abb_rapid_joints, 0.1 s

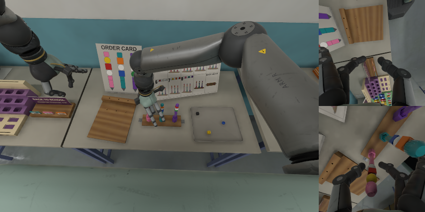R joints 91 -5 -114 80 -66 5 -44, 481 76 134, -1 0 -100, -78 -63 1, 31, tips 0 -25 145, 23 102 129, 0 24 147, -23 99 132. L joints 132 65 -127 117 -84 15 120, 446 377 334, 0 -1 -100, -95 30 0, 27, tips 0 23 144, 23 -100 131, 0 -22 146, -23 -102 129. Torso joints 849. Base. Head 2 59. Camera 124 5 761, 52 2 -86, 4 -100 0
T_ROB_R: MoveAbsJ [90.6,-4.6,-113.9,80.1,-66.4,5.3,-43.6], vmax, fine, tool0;
T_ROB_R: g_MoveTo 31.3;
T_ROB_R: Set_thumb [0.0,-25.1,145.1];
T_ROB_R: Set_index [23.0,102.3,129.2];
T_ROB_R: Set_middle [0.0,23.8,146.8];
T_ROB_R: Set_ring [-23.0,99.4,132.0];
T_ROB_L: MoveAbsJ [131.7,65.4,-126.8,116.9,-84.0,15.3,119.7], vmax, fine, tool0;
T_ROB_L: g_MoveTo 27.1;
T_ROB_L: Set_thumb [0.0,23.1,144.3];
T_ROB_L: Set_index [23.0,-100.2,131.4];
T_ROB_L: Set_middle [0.0,-21.7,146.3];
T_ROB_L: Set_ring [-23.0,-102.4,129.1];
Set_torso [849.4];
Set_base [0.0,0.0,0.0];
Set_head [2.0,58.6];

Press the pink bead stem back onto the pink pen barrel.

T_ROB_R: MoveAbsJ [90.6,-4.6,-113.8,80.3,-66.4,5.2,-43.5], vmax, fine, tool0;
T_ROB_R: g_MoveTo 21.0;
T_ROB_R: Set_thumb [0.0,-19.5,144.1];
T_ROB_R: Set_index [23.0,102.0,129.1];
T_ROB_R: Set_middle [0.0,16.8,145.2];
T_ROB_R: Set_ring [-23.0,101.9,129.5];
T_ROB_L: g_MoveTo 27.3;
T_ROB_L: Set_thumb [0.0,23.2,144.3];
T_ROB_L: Set_index [23.0,-102.6,129.0];
T_ROB_L: Set_ring [-23.0,-102.5,129.1];
Set_base [0.0,0.1,0.0];
